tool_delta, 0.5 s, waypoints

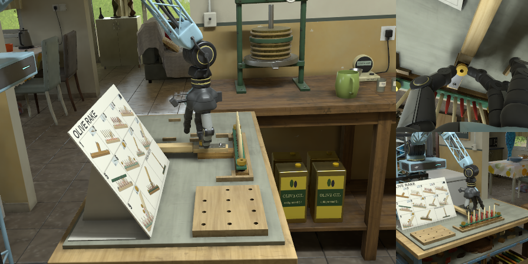R -5 491 1278, 0 100 1, -26 0 96, 19, tips 0 -23 174, 30 107 170, 0 19 177, -30 109 169. Base. Camera 565, -2 34 94, 100 5 0

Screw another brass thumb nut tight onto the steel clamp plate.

R500500499501500521486t500530485i500491506m500455473r500498501 B500500500
